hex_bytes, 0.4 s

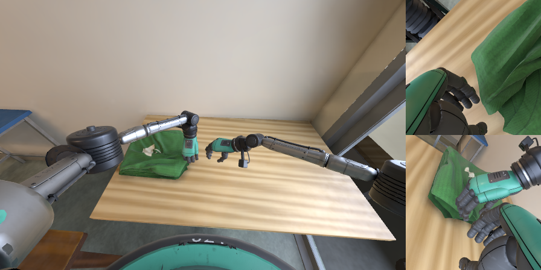R 55 540 364, -19 98 7, -91 -20 35, 31, tips 15 24 124, 21 70 125, 4 70 125, -13 71 122, -28 72 109. L -73 581 420, 3 93 36, 9 -36 93, 29, tips 15 -25 125, 21 -69 125, 4 -69 125, -12 -69 121, -28 -71 109. Base. Head 3 46. Camera 1466, 0 72 69, 100 0 0

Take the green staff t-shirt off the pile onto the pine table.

800800800800800800ACF8008008008008008008008008008008008008008008008507857739607D887FB2E800800800800800800800800800800800800800800800800800800800800
